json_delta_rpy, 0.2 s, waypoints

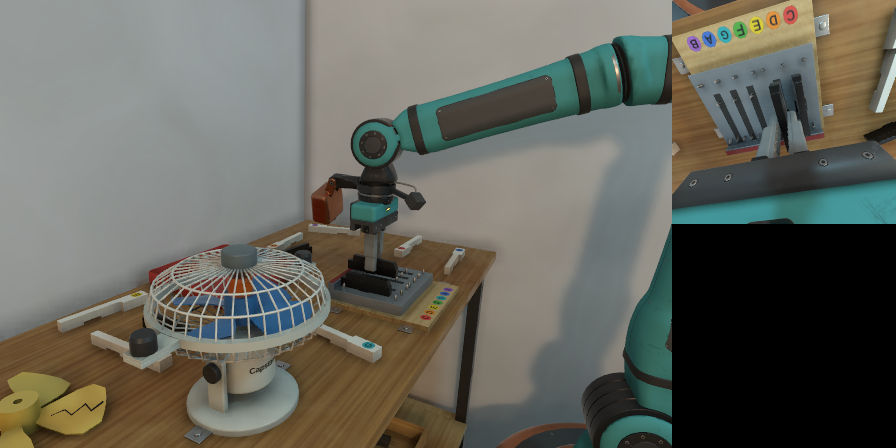R 532 11 76, 0 0 -100, 18 98 0, 11. Camera 344 803 373, 30 -91 -27, -95 -32 2

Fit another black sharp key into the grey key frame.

{"arm": {"position": {"x": 0.0, "y": 0.4, "z": -13.1}, "grip": 0.00}}
